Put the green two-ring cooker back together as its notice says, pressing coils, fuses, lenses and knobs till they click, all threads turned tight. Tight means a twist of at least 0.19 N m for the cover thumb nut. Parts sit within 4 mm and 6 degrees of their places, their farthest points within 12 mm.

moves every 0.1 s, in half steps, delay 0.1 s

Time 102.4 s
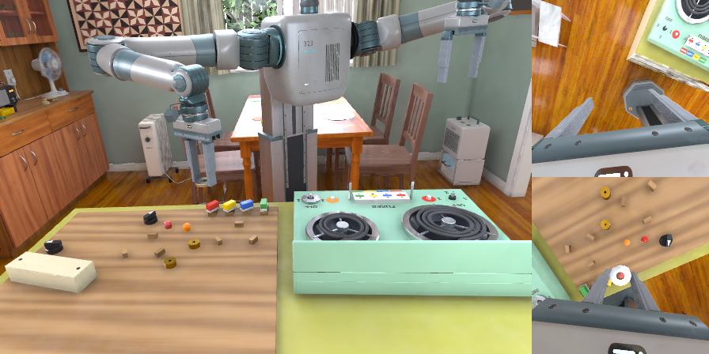C524 R459599463500600500419500559048e389521507 L643552522500600500411500454128e697500587

R631480475
R632488478
R632494478
R632496478498498500500
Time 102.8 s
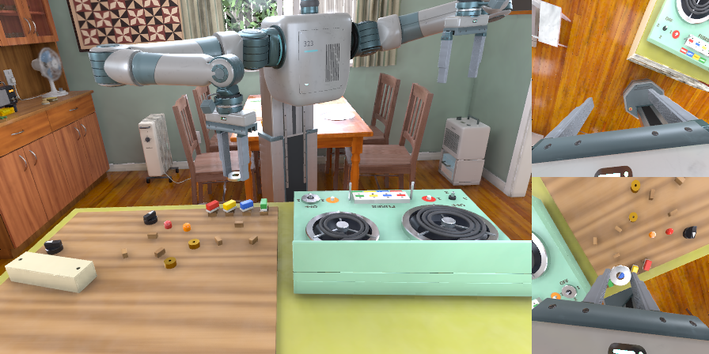C524 R482596459500600501419500559048e404526484 L643552522500600500411500454128e697500587

R634498480e613518383
R633498482e620518392
R633498484e626516401
R633498486e628516412
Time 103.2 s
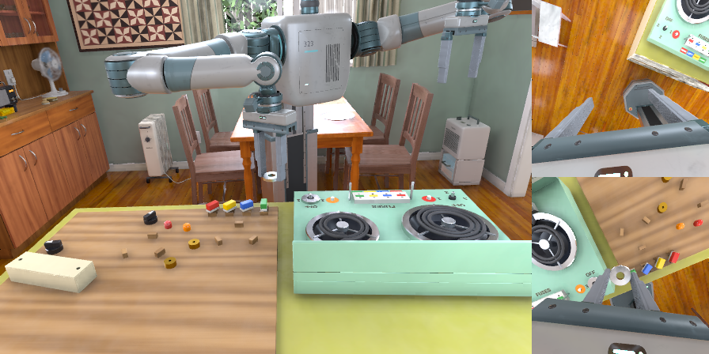C524 R505595455500600500419500558048e424529464 L644552522500600500411500454128e697500587

R632498488e628516422
R634498490e631512430
R634498490e635512439
R634498492500498498500e638506448
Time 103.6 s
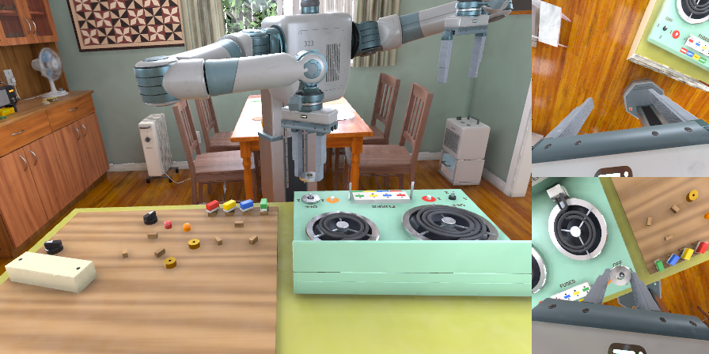C524 R529596453500600500419500558048e447531451 L644552522500600500411500454128e697500587

R633496494
R633496496
R633498498
R633498498
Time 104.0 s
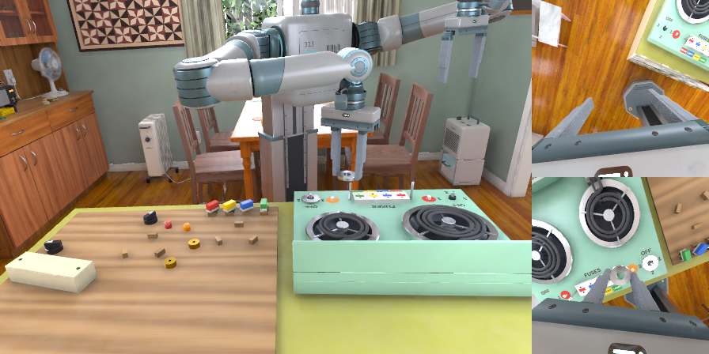C524 R553595451500600501418499558048e471532445 L644552522500600500411500454128e697500587

R632498500
R632498500
R632498502
R632502502498498498500
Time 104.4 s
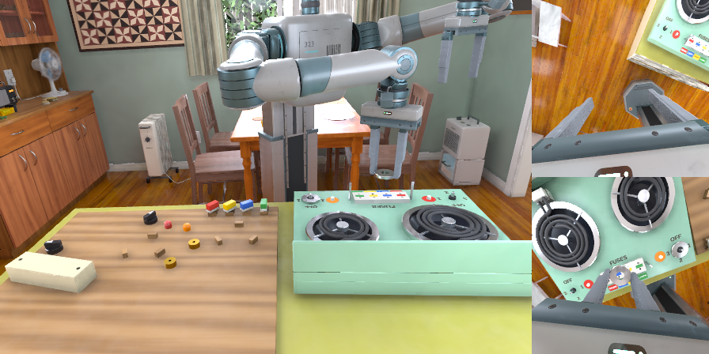C524 R576596451500600501418499558048e495533444 L644552522500600500411500454128e697500587

R633504504
R631512504
R627520505
R613536505
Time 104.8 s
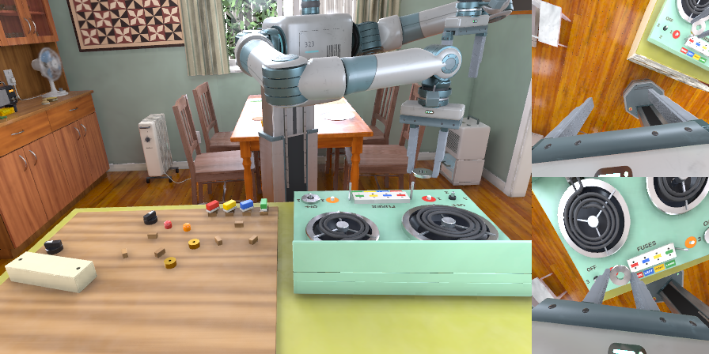C524 R600597452500600501418499557048e518534448 L644552523500600500411500454128e697500587

R593548503
R559548501
R531540500
R508524499
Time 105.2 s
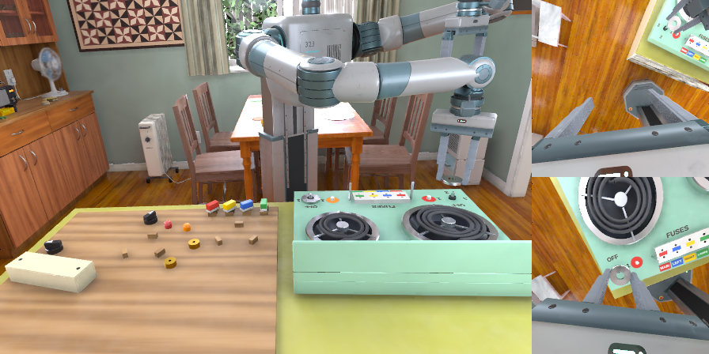C524 R616605453500600501418499557048e531538453 L644552523500600500411500454128e697500587

hold
hold
hold
hold
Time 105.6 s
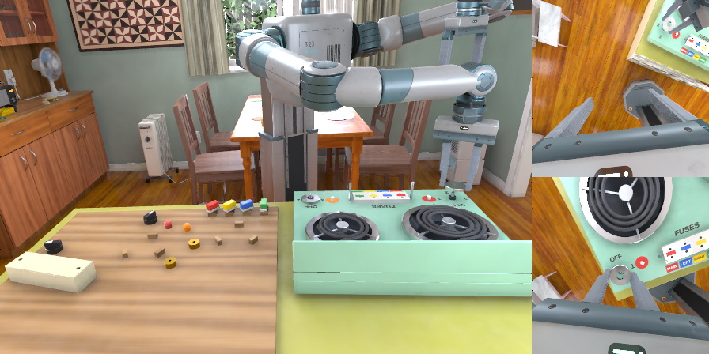C524 R617607452501600500418500557048e531539454 L644552523500600500411500454128e697500587

hold
R496498501
R494498501
hold
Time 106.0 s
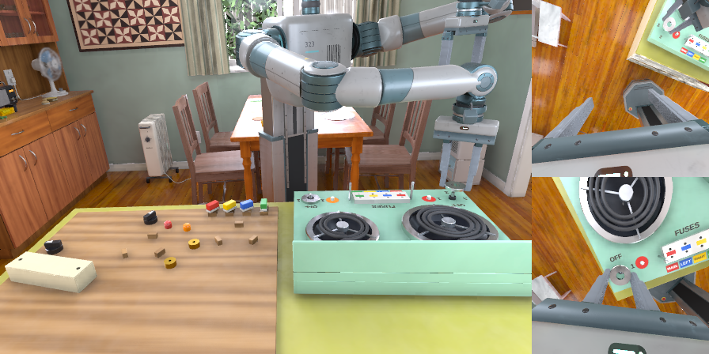C524 R616607452500600501418500557048e531539453 L644552523500600500411500454128e697500587

R494498501
hold
hold
hold
R497518504
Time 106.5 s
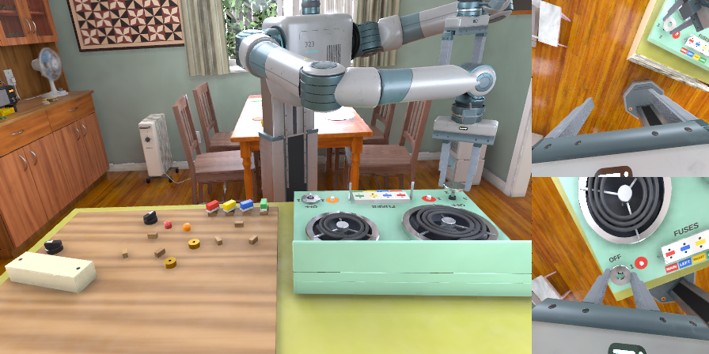C524 R616607452500600501418500557048e530539453 L644552523500600500411500454128e697500587

R497536504
R497540504
R496528501498500500500
R498516500
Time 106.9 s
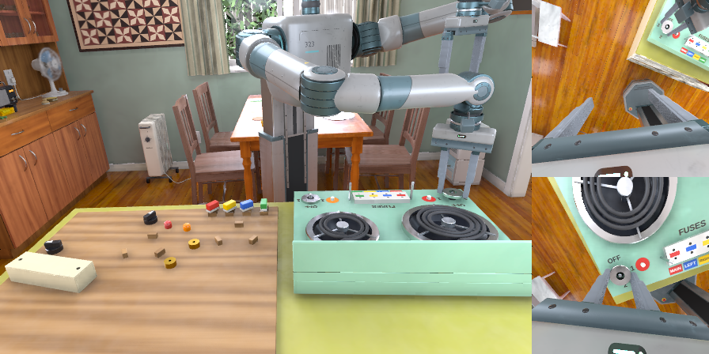C524 R616613453500600500418500557048e530542454 L644552523500600500411500454128e697500587

R498512502
R498508502
hold
hold
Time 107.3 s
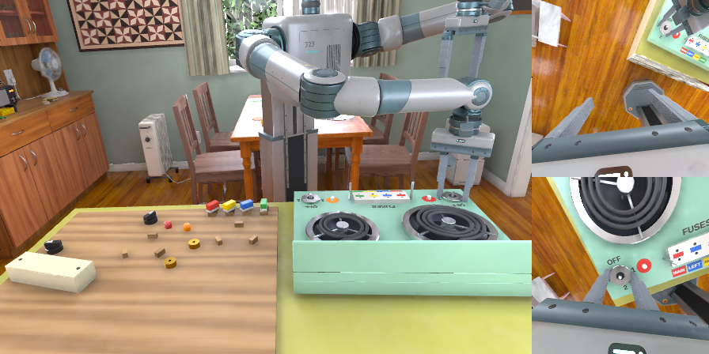C524 R616615453500600500418500557048e530543454 L644552523500600500411500454128e697500587

hold
hold
R496500501500500500516
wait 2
R498496500
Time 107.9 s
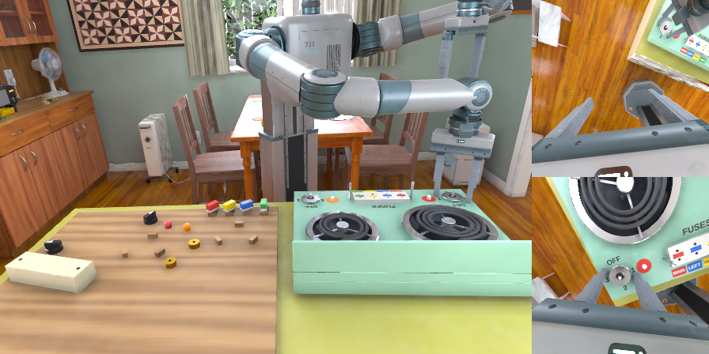C524 R616616453500600500418500557064e530543454 L644552523500600500411500454128e697500587

hold
hold
R498488502
R496476501
R489456502
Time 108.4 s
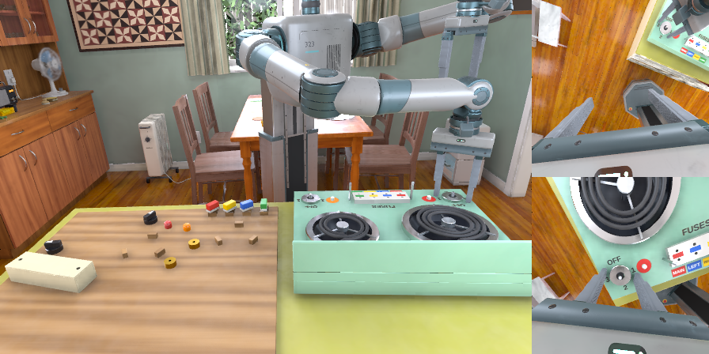C524 R616614453500600500418500557064e530542454 L644552523500600500411500454128e697500587

R478432500
R452420497500502500500
R420422495500506500500
R391442494500508500500
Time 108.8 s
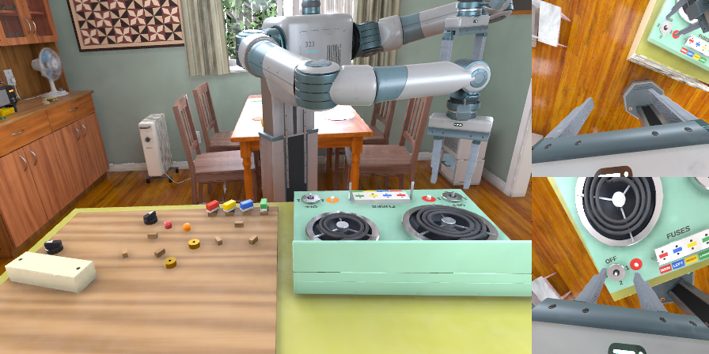C524 R609602452500600500418501558064e523536450 L644552523500600500411500454128e697500587

R373462493500508500500e386478467
R365482493502510500500
R361492493502510500500
R361498493502512502500
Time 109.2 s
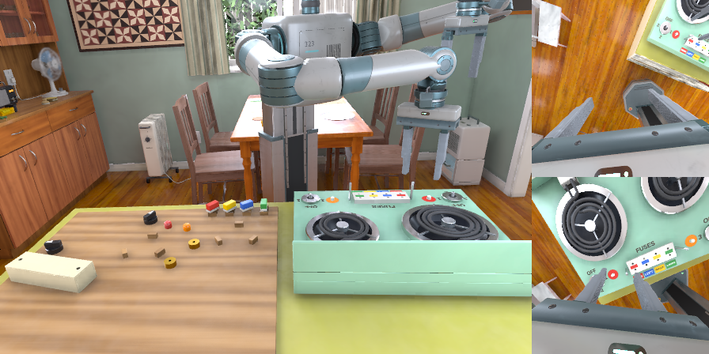C524 R587597450501600499422501562064e501533445 L644552523500600500411500454128e697500587

R361500493502512502500
R361500495502512502500
R361500495502512500500
R361500495502514500500
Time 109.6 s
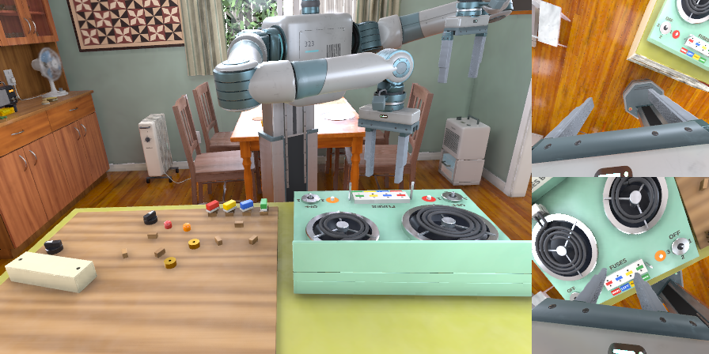C524 R563597449501600499427501568064e477534444 L644552523500600500411500454128e697500587

R361500493502514502500
R361498493502514502500
R363498493500514502500e373488538
R363498493500514500500
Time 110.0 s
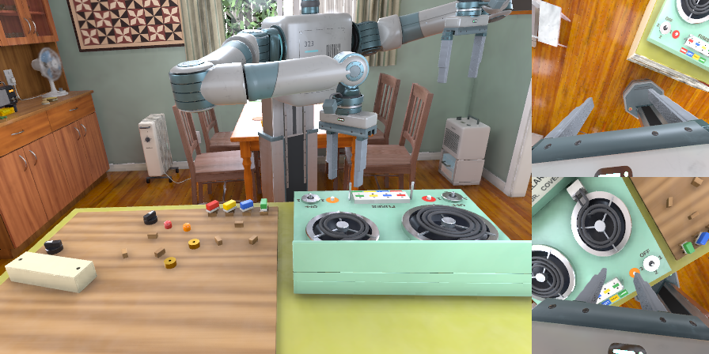C524 R539597447501600500433501574064e453533449 L644552522500600500411500454128e697500587

R363498493500514500500
R363500493502516500500
R365500493502516502500
R365498493500516502500
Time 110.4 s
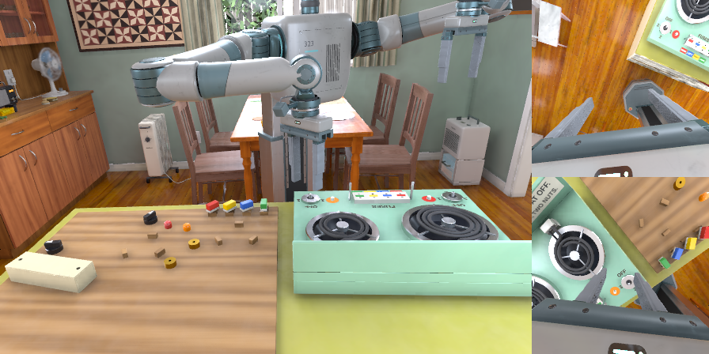C524 R515597445501600500440500580064e430531460 L643552522500600500411500454128e697500587

R365496493500516502500
R363498493500516502500
R363498493500516500500
R365498493500516500500
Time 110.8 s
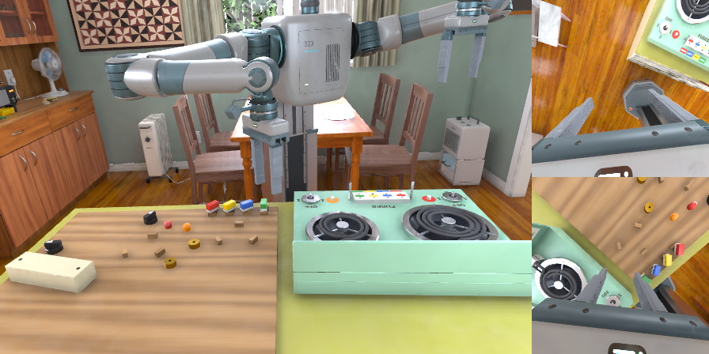C524 R491597443501600500448500585064e411528475 L643552522500600500411500454128e697500587

R365498493500516500500
R365498493500516502500
R365498493500516502500
R365498493500516502500
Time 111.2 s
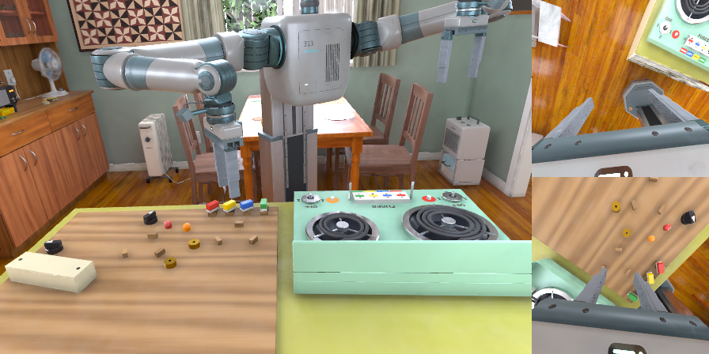C524 R467597442501600500457500590064e398524492 L643552522500600500411500454128e697500587

R365498495500514502500
R365496495500514502500e460482576
R365498493500514500500e465488571
R365498493500516500500
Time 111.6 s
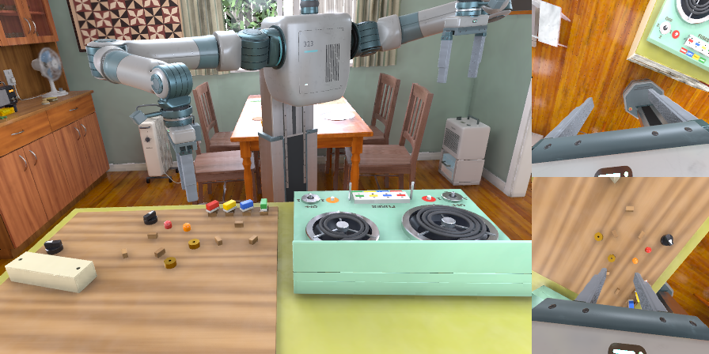C524 R443597440500600500465500594064e390521506 L643552522500600500411500454128e697500587

R365498493500516500500
R365498493500514502500
R365496493500514502500
R365496493498514502500e487496538
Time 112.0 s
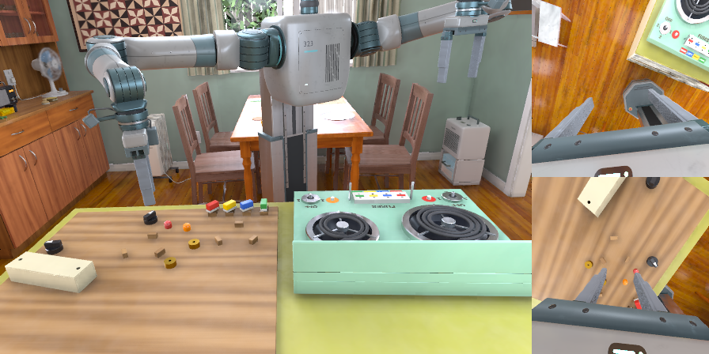C524 R419597438501600501473500596064e386518516 L643552522500600500411500454128e697500587

R367496496498512502500
R365498493500512502500
R365500493500512502500
R365506493500512502500
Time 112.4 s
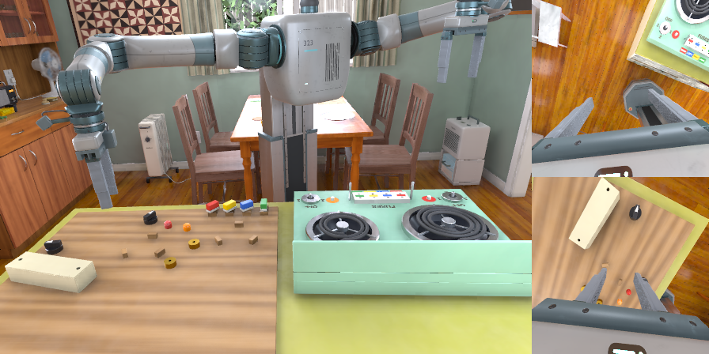C524 R395597436501600500481500598064e385518520 L643551522500600500411500454128e697500587

R367512494500510502500e503506494
R369522494500510502500e506512479
R375536495500510502500e509516471
R391554496
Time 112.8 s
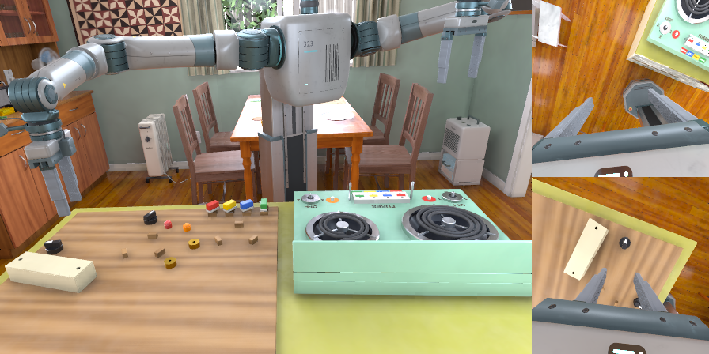C524 R372601435501600501487500599064e385519517 L643551522500600500411500454128e697500587

R415572497499506504500
R443572498
R470560499
R488538500
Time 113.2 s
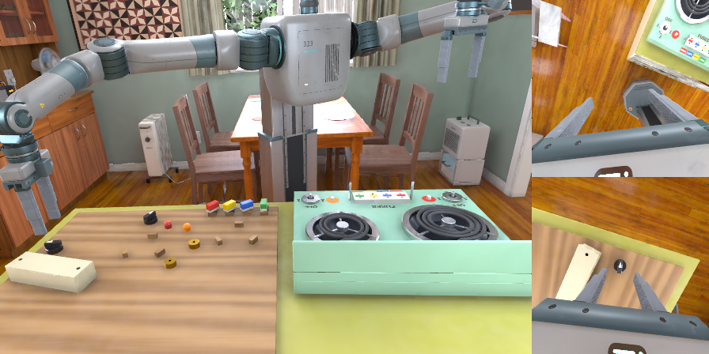C524 R360614434500600501490499599064e388522510 L643552522500600500411500454128e697500587

hold
hold
R502498502498500500500
hold
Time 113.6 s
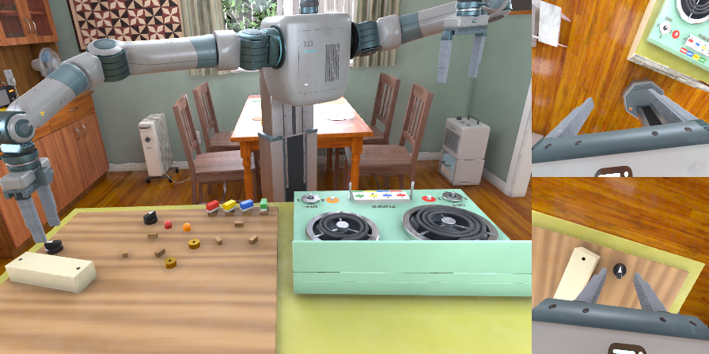C524 R359616434500600500490500599064e388522510 L643552522500600500411500454128e697500587

hold
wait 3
R504496503
R506496503
hold
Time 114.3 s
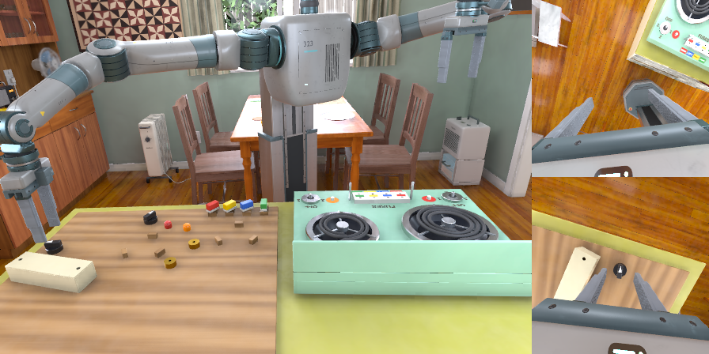C524 R359616434500600500490500599064e388522510 L643552522500600500411500454128e697500587

hold
hold
R502516502500500500464
R502534500
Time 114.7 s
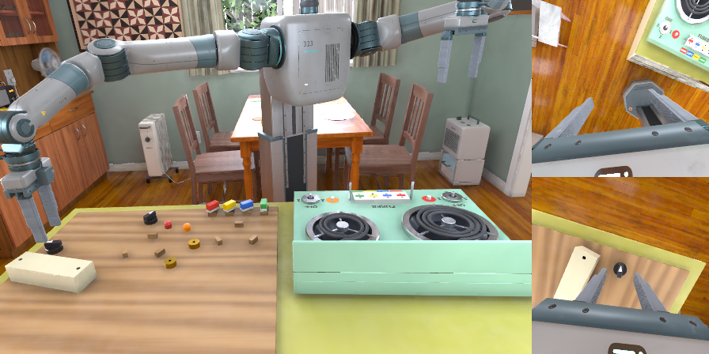C524 R360617434500600500490500599053e388522510 L643552522500600500411500454128e697500587

R502540500
R500534500
R500526502
R499522504
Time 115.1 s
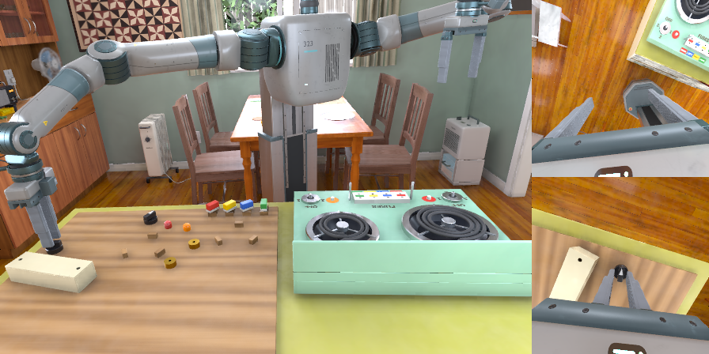C524 R360624434500600500490500599028e390523507 L643552522500600500411500454128e697500587

R502514502
hold
hold
hold
R501498504500500500472
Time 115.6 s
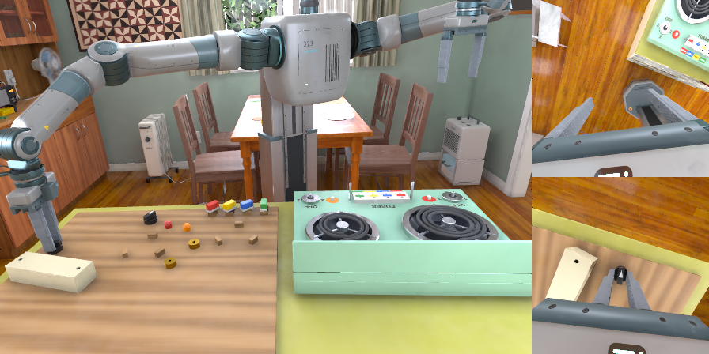C524 R360626434500600500490500599028e390524506 L643552522500600500411500454128e697500587

hold
hold
R500498502
hold
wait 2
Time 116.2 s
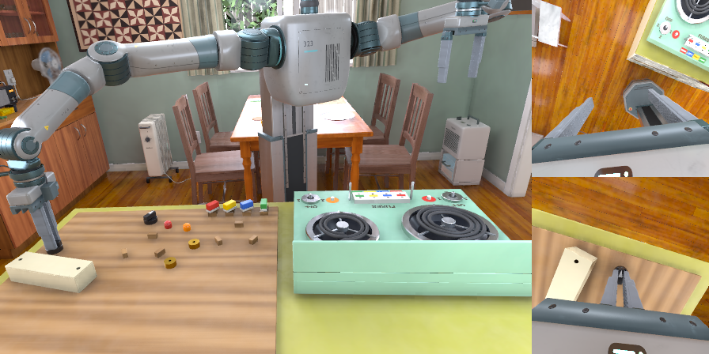C524 R360626434500600500490500599012e390524506 L643552522500600500411500454128e697500587

R506488503
R515478505500498500500
R545468508500492500500
R577466514500486500500e481486545
R606466520500482500500e481488549
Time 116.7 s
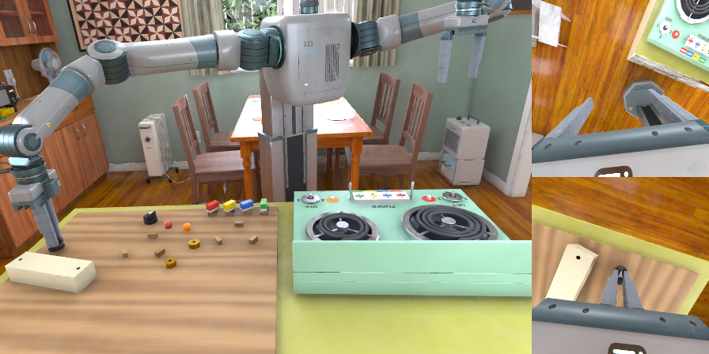C524 R364623434500600500487500599012e388522511 L643552522500600500411500454128e697500587

R624468521500478500500
R632472522500474498500
R634476521500470498500
R636478523500468498500
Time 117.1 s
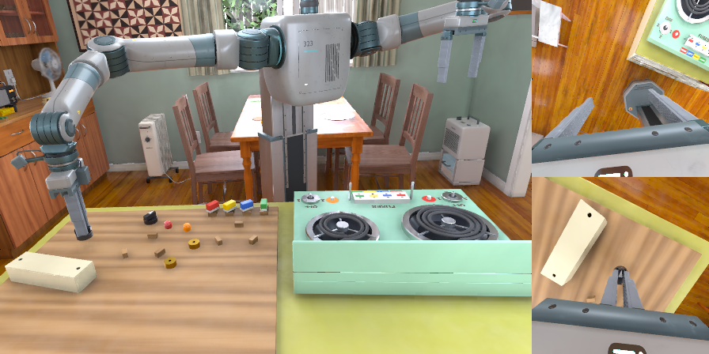C524 R385617438499600500474500596012e385519518 L643551522500600500411500454128e697500587

R638478523500466498500
R638478525500466498500e501502496
R636478523500464498500e505508485
R636480523500464498500e506512479
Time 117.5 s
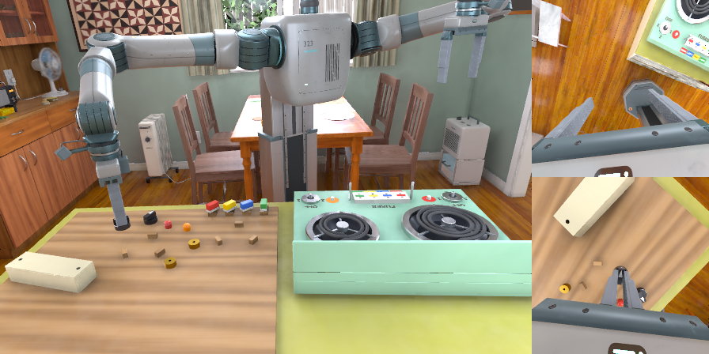C524 R409614441499600499454500589012e385518518 L643552522500600500411500454128e697500587

R636480523500462498500
R636480523500462498500
R634480523502460498500
R636480523502460498500
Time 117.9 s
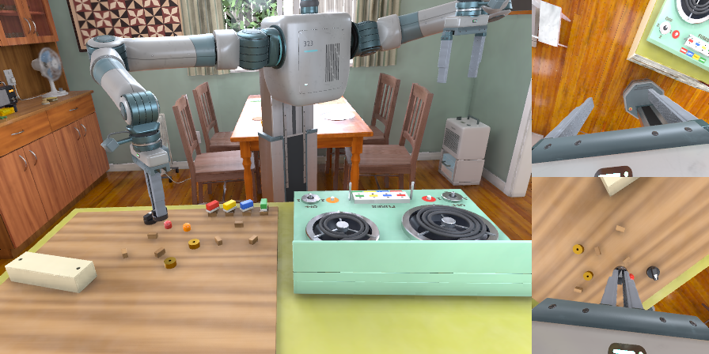C524 R433611445500600499435500576012e387520512 L643552522500600500411500454128e697500587

R634480523500460500500
R636480523500462500500
R636480523500462498500
R636480523500462498500
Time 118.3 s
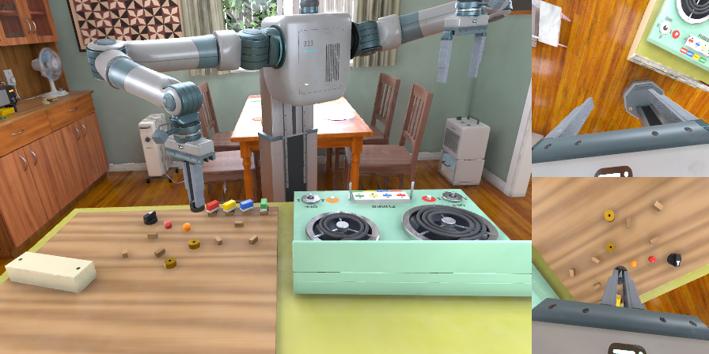C524 R457608449499600500419500558012e393523499 L643552522500600500411500454128e697500587

R634478523500462498500
R634478523500464500500
R634478523500466500500e578520396
R636482523500466500500
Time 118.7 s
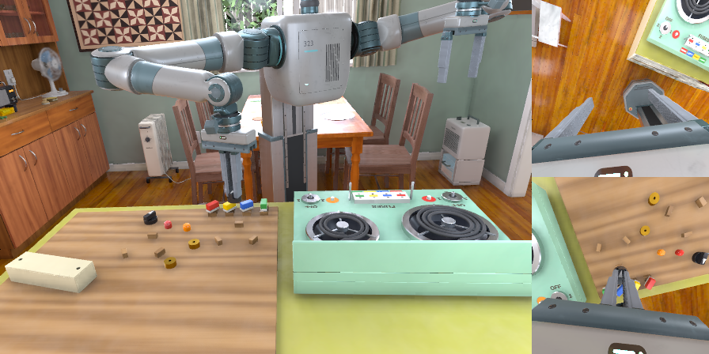C524 R480604452500600500408500539012e404527483 L643552522500600500411500454128e697500587

R636482523500468500500
R636484523502470498500
R634486525500472498500
R626492523500476498500
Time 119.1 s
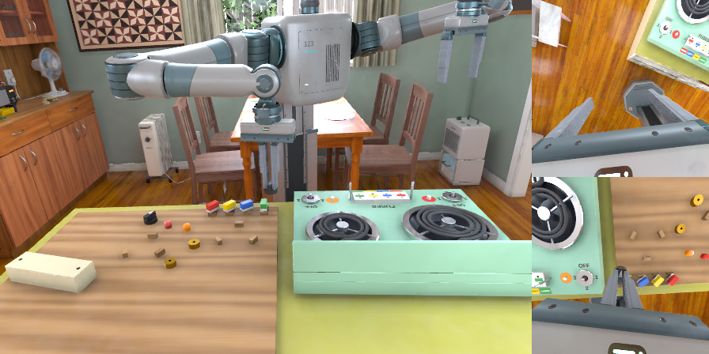C524 R504602456500600500402500520012e423530465 L644552522500600500411500454128e697500587

R614500521500478500500e613512427
R585508516500484500500
R555512510
R525510507
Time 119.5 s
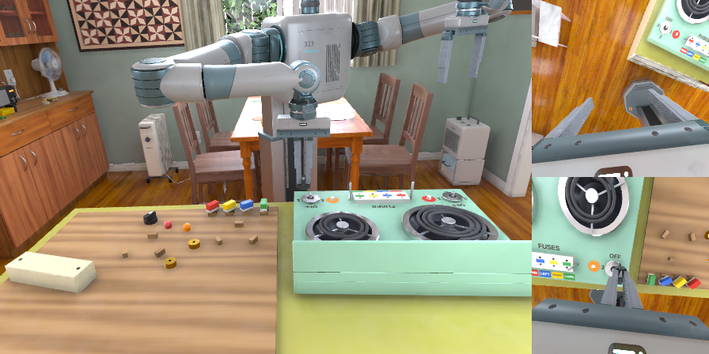C524 R523602459499600500400499508012e439532455 L644552522500600500411500454128e697500587

R508506503
hold
hold
hold
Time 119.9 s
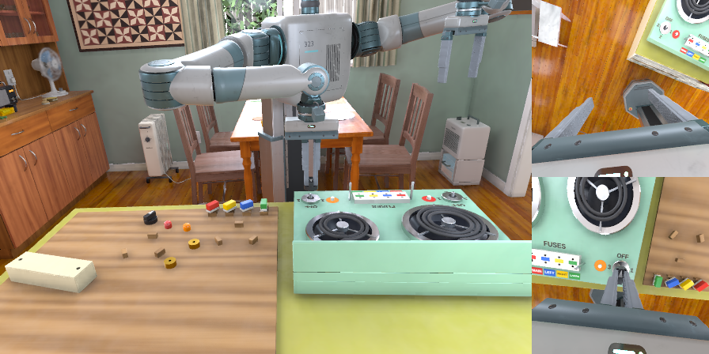C524 R525603460500600500400500507012e440533455 L643552523500600500411500454128e697500587

hold
hold
hold
R498498502
hold
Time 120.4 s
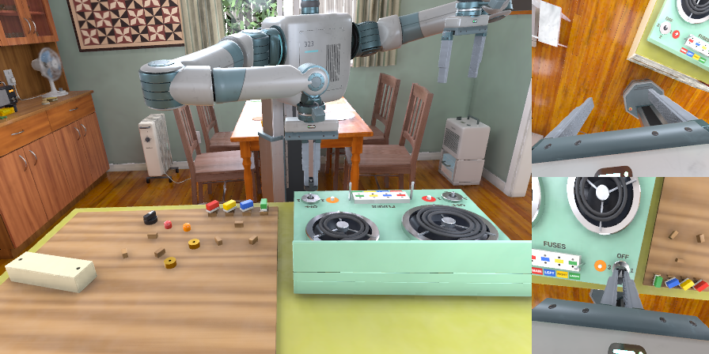C524 R525603460500600500400500507012e440533455 L644552522500600500411500454128e697500587

hold
hold
R497510504500498500500
R497522504
R497526504
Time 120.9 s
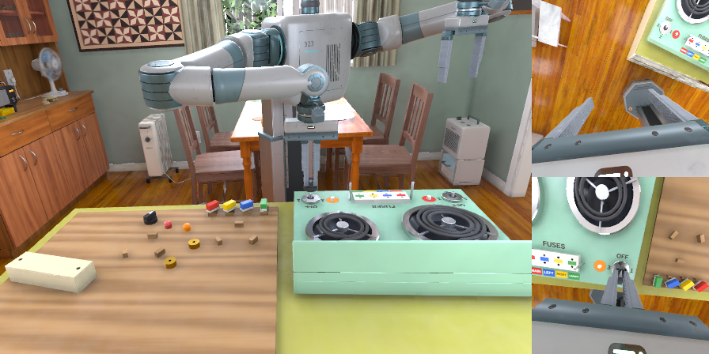C524 R525605460500600500400499506012e440534455 L644552522500600500411500454128e697500587

R500524502
R500520502
R500520502
R498522502
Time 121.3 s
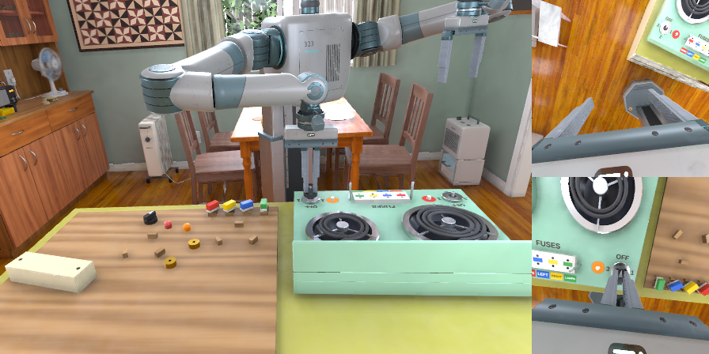C524 R525609460500600500400500506012e440536455 L644552522500600500411500454128e697500587

R498526502
R498532502
R498540502500498500500
R498542502
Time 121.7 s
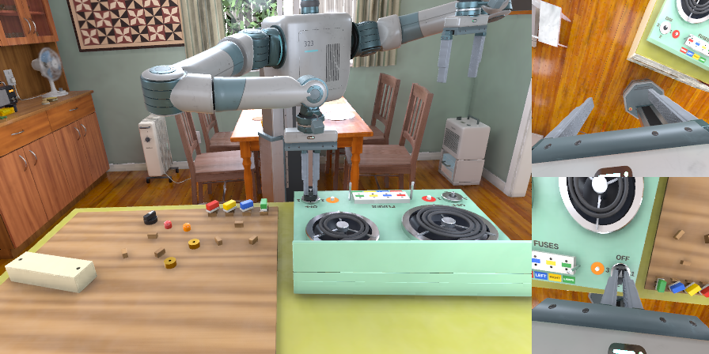C524 R525610460500600500400500506012e440537455 L644551523500600500411500454128e697500587

hold
hold
hold
hold
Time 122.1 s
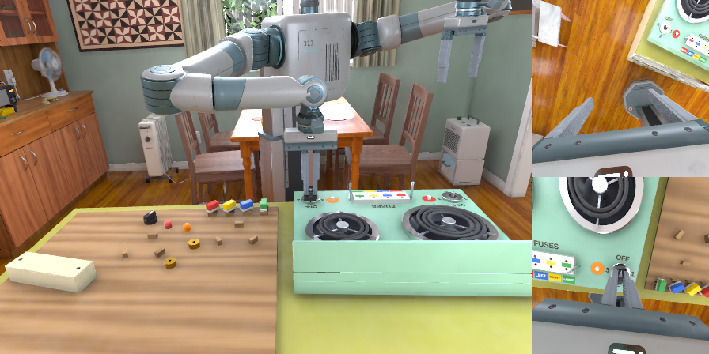C524 R525610460500600500400500506012e440537455 L644552523500600500411500454128e697500586

R498530502
R497518504
R498506502
R497496504
R498494502
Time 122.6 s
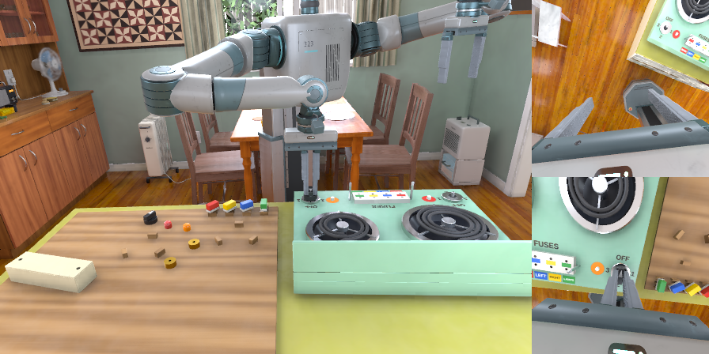C524 R525610460500600500400500506012e440537455 L644552522500600500411500454128e697500587

hold
hold
hold
hold
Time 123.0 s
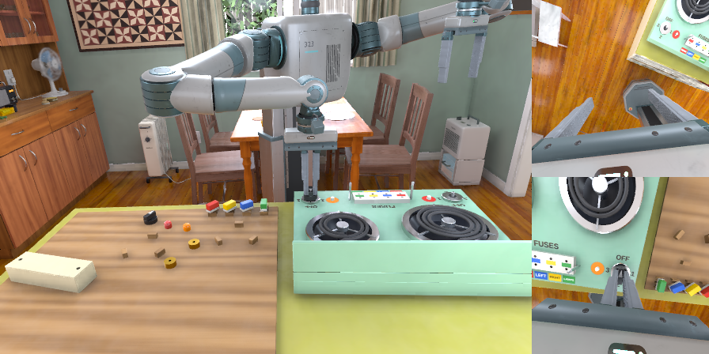C524 R525610460500600500400500506012e440537455 L644551522500600500411500454128e697500587

R500498502500500500500
hold
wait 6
R500498502500500500516
hold
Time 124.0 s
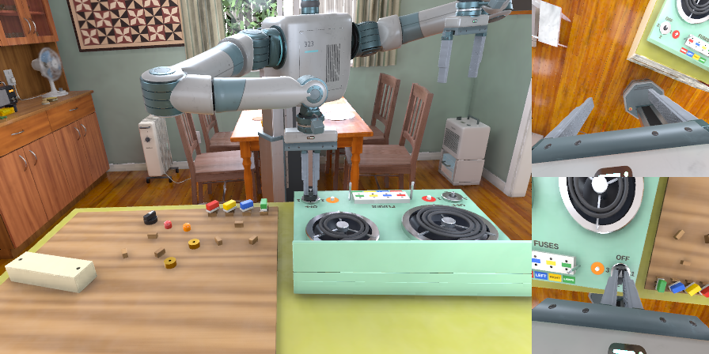C524 R525610460500600500400500506028e440537455 L644552522500600500411500454128e697500587

hold
R500498502
R500494502
R498484502500498500500
R498474502
R495464503
